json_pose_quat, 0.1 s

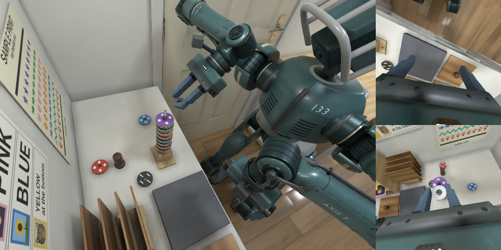R 438 -190 291, 68 -15 -71, -21 -98 1, 35. L 435 84 167, 0 0 -100, 0 100 0, 110. Base. Camera 680 88 637, -46 -44 -77, -79 60 13
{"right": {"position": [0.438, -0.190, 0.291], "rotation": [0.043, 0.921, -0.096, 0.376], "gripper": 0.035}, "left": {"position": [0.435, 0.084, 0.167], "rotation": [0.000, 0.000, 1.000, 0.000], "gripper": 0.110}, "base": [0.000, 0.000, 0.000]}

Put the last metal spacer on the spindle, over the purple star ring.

{"right": {"position": [0.442, -0.190, 0.291], "rotation": [0.042, 0.920, -0.096, 0.377], "gripper": 0.026}}
